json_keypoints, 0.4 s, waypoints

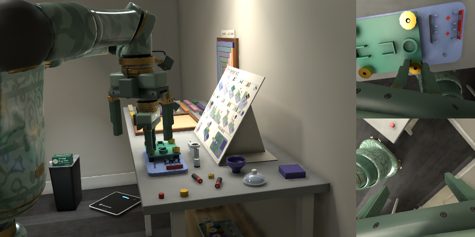R 445 -173 216, 0 0 -100, 89 -46 0, 110. L 423 223 57, 1 0 -100, -19 -98 0, 24. Base. Camera 533 -935 414, -2 97 -22, 100 1 -5
{"right": {"points": [444.8, -172.6, 336.1, 386.7, -143.5, 216.1, 502.4, -202.7, 216.1]}, "left": {"points": [422.1, 222.8, 177.4, 419.2, 201.2, 57.4, 427.6, 243.9, 57.5]}, "base": [0.0, 0.0, 0.000]}

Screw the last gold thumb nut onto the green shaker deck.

{"right": {"points": [444.6, -172.2, 336.2, 386.6, -143.2, 216.2, 502.3, -202.4, 216.2]}, "left": {"points": [421.1, 223.8, 175.9, 412.5, 220.3, 55.8, 430.8, 228.1, 55.9]}}
